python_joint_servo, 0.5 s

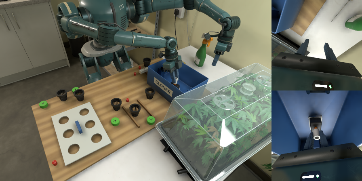R joints 94 -16 -107 61 -96 66 -117, 508 175 87, 33 12 -94, -29 96 2, 21. L joints 109 45 -120 60 -70 85 -141, 566 399 165, -2 0 -100, -47 88 1, 52. Torso joints 297. Base. Camera 1003 -400 681, -61 39 -68, 53 85 1
right.servo_j([1.643, -0.277, -1.864, 1.056, -1.668, 1.144, -2.037])
right.gripper.move(0.021)
left.servo_j([1.905, 0.778, -2.086, 1.041, -1.226, 1.483, -2.467])
left.gripper.move(0.052)
torso.move(0.297)
base.move(0.000, 0.000, 0.000)

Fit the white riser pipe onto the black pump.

right.servo_j([1.623, -0.285, -1.878, 1.039, -1.677, 1.129, -2.039])
right.gripper.move(0.000)
left.servo_j([1.902, 0.775, -2.086, 1.034, -1.225, 1.483, -2.471])
